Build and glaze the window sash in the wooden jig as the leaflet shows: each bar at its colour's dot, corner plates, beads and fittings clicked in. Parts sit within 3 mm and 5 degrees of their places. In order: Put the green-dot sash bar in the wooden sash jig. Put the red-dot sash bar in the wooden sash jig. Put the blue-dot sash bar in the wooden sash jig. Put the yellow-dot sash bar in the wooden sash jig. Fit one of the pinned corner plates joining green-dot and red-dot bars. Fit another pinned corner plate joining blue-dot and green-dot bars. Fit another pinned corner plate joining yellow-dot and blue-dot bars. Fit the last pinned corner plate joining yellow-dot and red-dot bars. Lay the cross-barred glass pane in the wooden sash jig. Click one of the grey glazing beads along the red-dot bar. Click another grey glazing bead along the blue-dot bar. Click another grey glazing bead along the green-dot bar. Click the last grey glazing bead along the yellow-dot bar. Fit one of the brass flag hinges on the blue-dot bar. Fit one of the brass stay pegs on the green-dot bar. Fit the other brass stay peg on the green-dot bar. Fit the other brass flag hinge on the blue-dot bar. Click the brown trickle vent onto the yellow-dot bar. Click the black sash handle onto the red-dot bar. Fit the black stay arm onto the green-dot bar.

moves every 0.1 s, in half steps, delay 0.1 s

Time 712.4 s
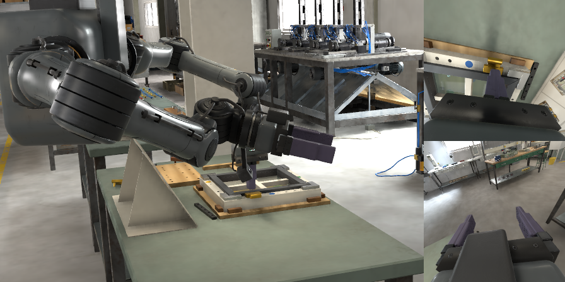C511 R550559525596526486486500401094e461523456 L519621696500600501405501469000e462524736

L432492587509450496500
L433494589509450494500
L436496589509450492500
L433498589509448492500
L432500587509448492500e423462495
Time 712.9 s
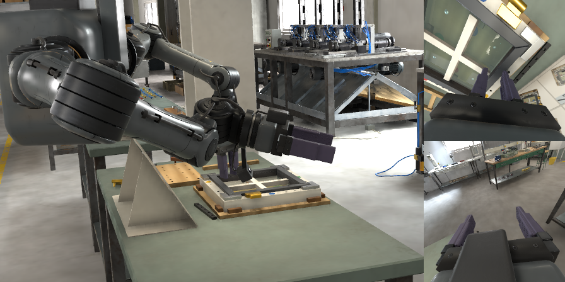C511 R550559525596526487486500401094e461523456 L503619718503599510426508433030e444514739

L434500587508450490500e427468491
L434500589508450488500e428468486
L433500589508450488500
L434502589508450488500
L434502589507450486500
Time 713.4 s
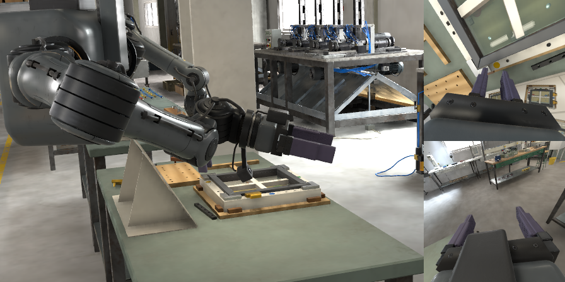C511 R550559525596526487486500401094e461524456 L485619743505598519468520407030e424504736

L433502589507452486500e445488483
L432502587507452484500e447496482
L434504587507450482500e454500483
L434502587507450482500e458506484
L434502589507452482500e460510486
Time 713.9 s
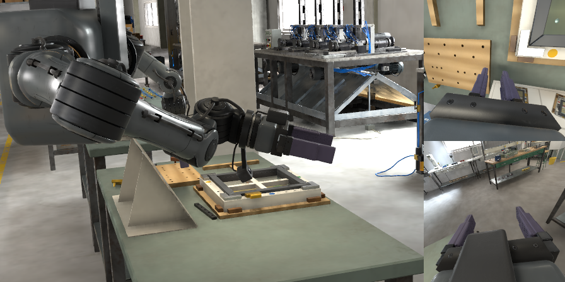C511 R550559525596526486486500401094e461523456 L465620770508595529522527406030e408502730

L434504589507452482500e465514487
L434504587506452480500e467522488
L434504587506454478500e469528490
L432506587506454478500e474530491
L434506587505454476500e478540494
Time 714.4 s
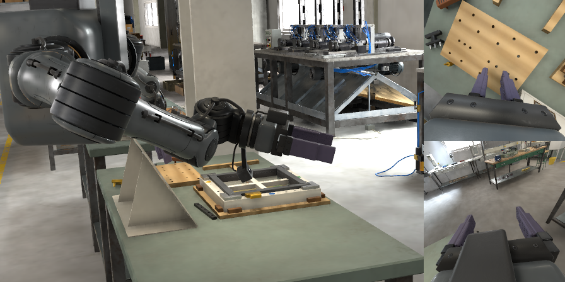C511 R550559525596526486486500401094e462523456 L447621794510592538566522428030e399508728

L434506587503454477500e483544495
L434508587503454477500e489550498
L441510581505458476500
L447510570504464479500
L460508553503472485500
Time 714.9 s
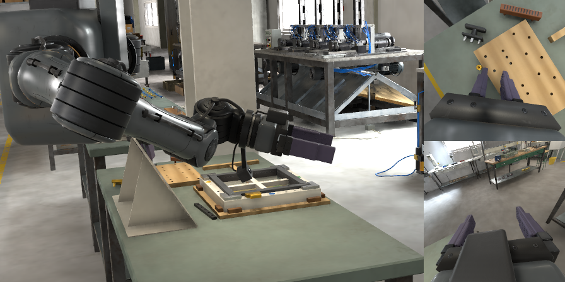C511 R550559525596526487486500401094e462523456 L431623816513588545591508459030e397519727

L475506536502482491500
L489504517501492496500
L497502505
hold
hold
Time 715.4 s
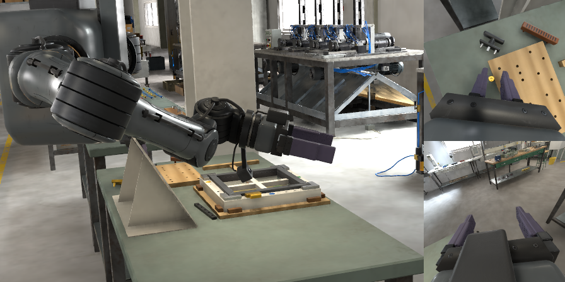C511 R550559525596526486486500401094e462523456 L425625824513587548596500473030e399525728

L498518500
L496536501
L498540500
L500534500502500500500
L500524500
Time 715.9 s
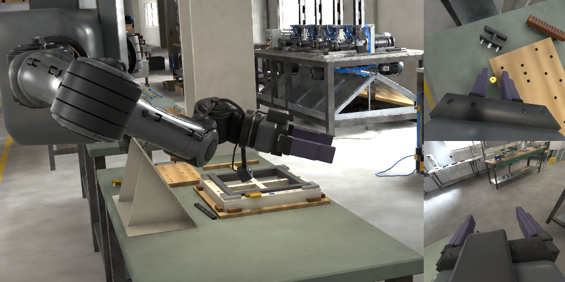C511 R550559525596526486486500401094e462523456 L424632824513587548596500473030e401530729

L498516500
L500508500
hold
hold
L500500500500500500470
hold
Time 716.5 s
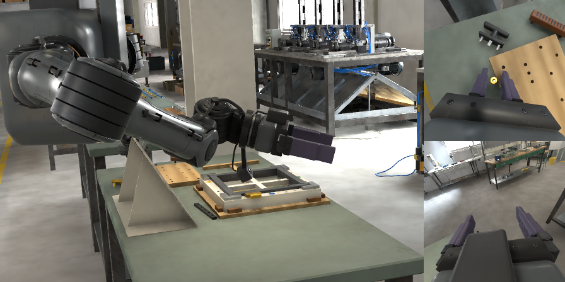C511 R550559525596526486486500401094e462523456 L424635824513586549596500473030e402533729

hold
hold
hold
hold
L500496500
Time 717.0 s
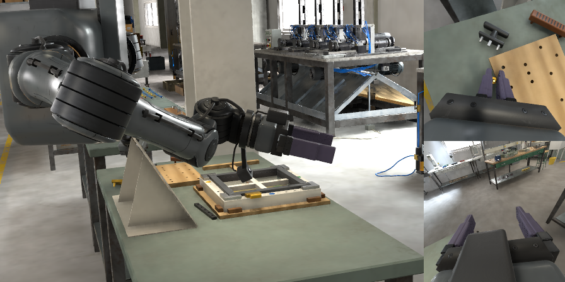C511 R550559525596526486486500401094e462523456 L424635824513586548596500473014e402533729

L500472500
L500450500
L498448502
L500460500
L500478500
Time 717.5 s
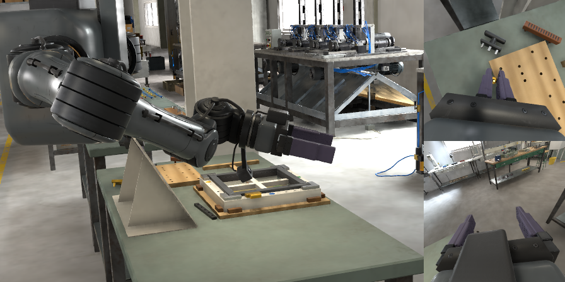C511 R550559525596526486486500401094e462523456 L424624824513586549596500473014e399525728

L500492500
hold
hold
L526496487498506500500e495498497
L556490472498512502500
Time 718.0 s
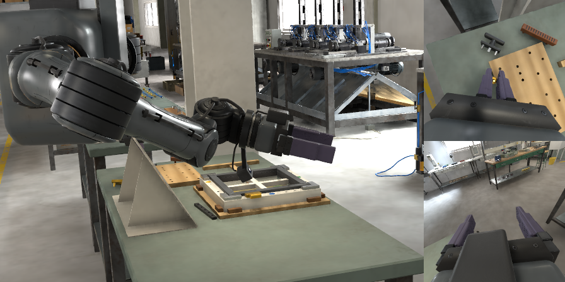C511 R550559525596526486486500401094e462523456 L424623824514587548596500473014e399524728

L580488461496516503500
L593488455496520501500
L598488451496522501500
L598492451496522503500e516486509
L598494451496522503500e520494510
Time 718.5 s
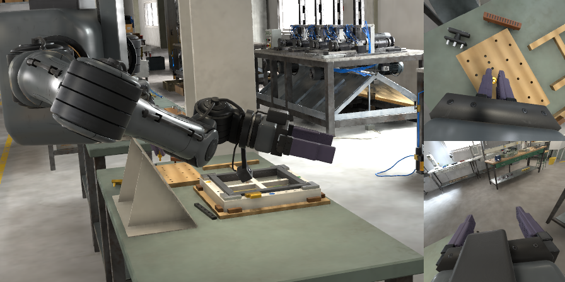C511 R550559525596526486486500401094e462523456 L451620811520588542589501454014e401518729

L598494451496522501500e523494512
L600492451498522500500e527494513
L598494451498522500500e531494514
L600496451498522498500e534500516
L598496451498522498500e538502515
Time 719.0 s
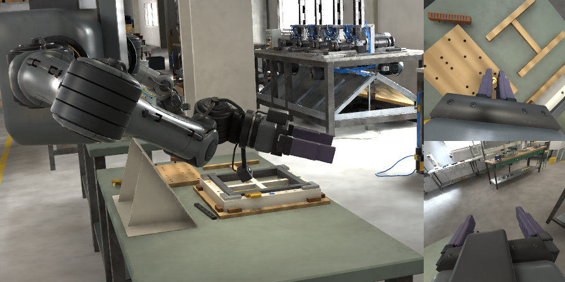C511 R550559525596526486486500401094e462523456 L478618797528589535577500437014e408517733

L598496449498522500500e542504516
L598496449500522500500e544506516
L600496451500522498500e548506515
L598498451500522498500e552508514
L598498451500522498500e556510513
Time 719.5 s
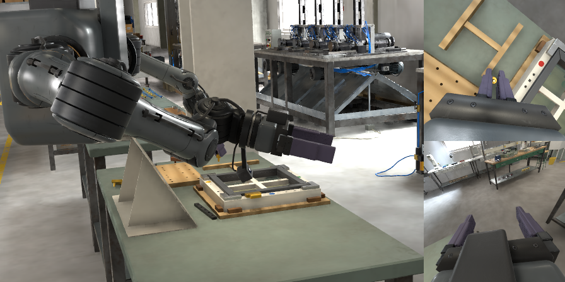C511 R550559525596526486486500401094e462523456 L502617784535589529564500423014e418518736

L598498451500522498500e559510510
L598498451502522498500e561510510
L598498451502520498500
L598498451502520498500
L598500449502522498500
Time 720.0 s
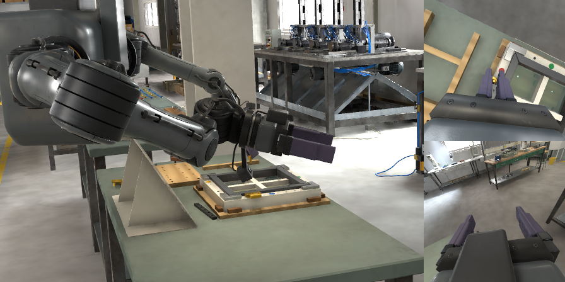C511 R550559525596526486486500401094e461523456 L530617771541588521547499412014e435520739

L598504449502522498500
L596504452501522496500
L587506456501520496500
L572510463504516497500
L544516477502508498500
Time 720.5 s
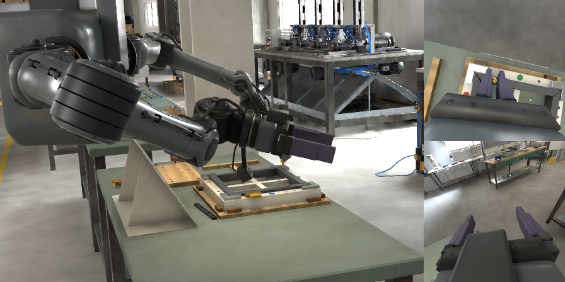C511 R550559525596526486486500401094e461523456 L557619757548587514527500404014e458523737

L518518490500504498500
L502512500
hold
hold
hold
L498504500
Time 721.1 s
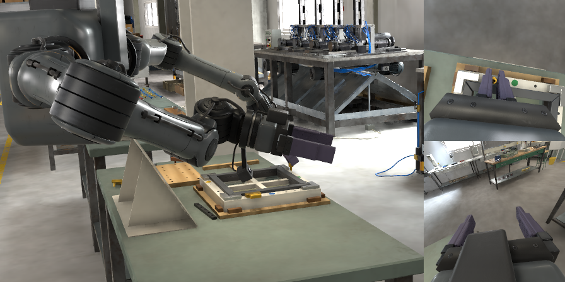C511 R550559525596526486486500401094e461523456 L559621755549586513526500403014e460524736

L498510498
L500512498
L502508500
L500506500
L500508500
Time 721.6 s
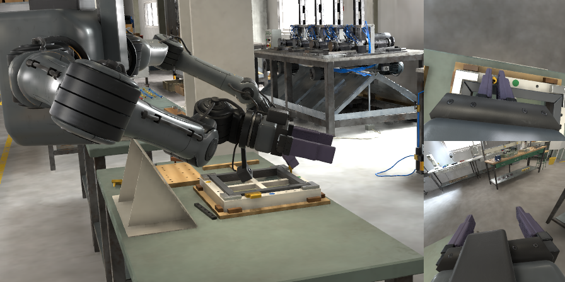C511 R550559525596526486486500401094e461523456 L559624755549586513525500403014e461525736

L500510500
L500508500
hold
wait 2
L498504500
L498508500
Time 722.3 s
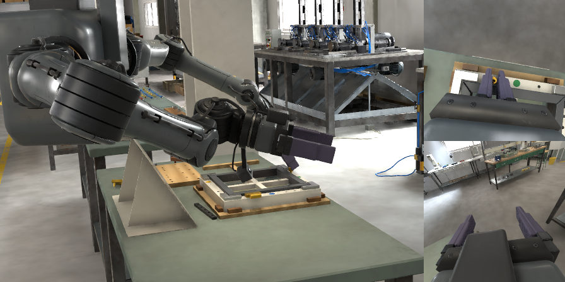C511 R550559525596526486486500401094e461523456 L559625755549587513526500403014e462525736

L496512499502498502500
L496514499
L494518499
L492522500
L491524498
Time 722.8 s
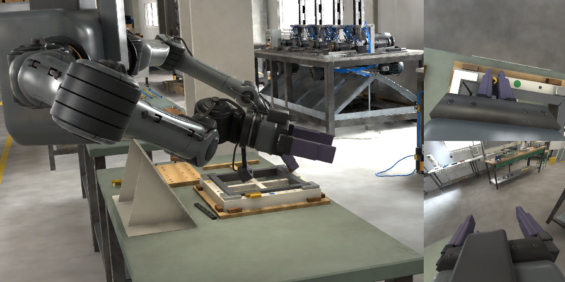C511 R550559526596526486486500401094e461523456 L559626755549586514526500404014e462525736

L489522498
L487526497
L485530497
L483534497
hold
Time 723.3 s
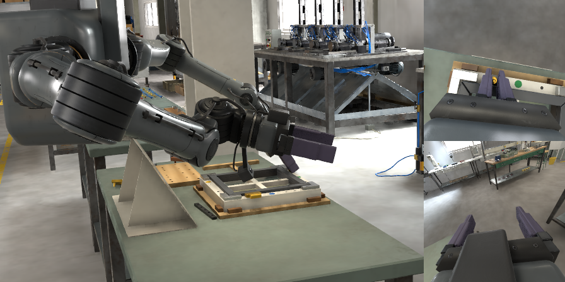C511 R550559526596526486486500401094e461523456 L559627755550586514526500404015e462525736

hold
L489522498
L494514499
L496508499
L500502500499500504510
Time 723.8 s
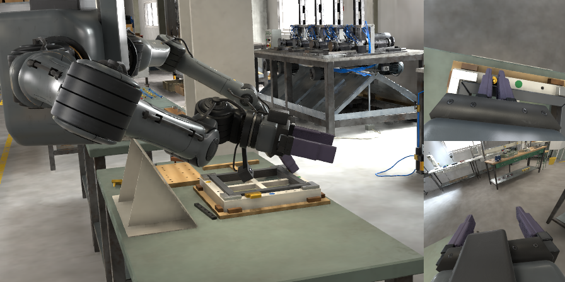C511 R550559526596526486486500401094e461524456 L559628755549586514526500404014e463526736

hold
hold
L500502498500502500500
L500496498
L500476500
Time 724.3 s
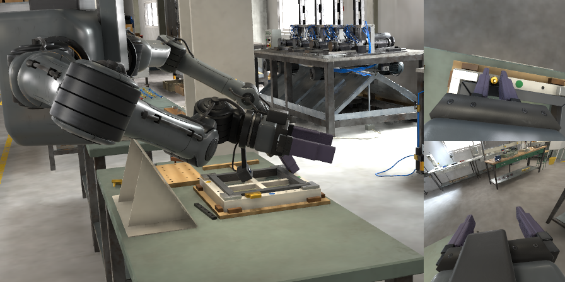C511 R550559526596526486486500401094e461523456 L559628755548587513526500403024e463526735

L496452503500500500506
L467446509499500504500
L436454515499500506500
L410470518498500509500e425486511
Re502498502 L398482521496500511500e420492506
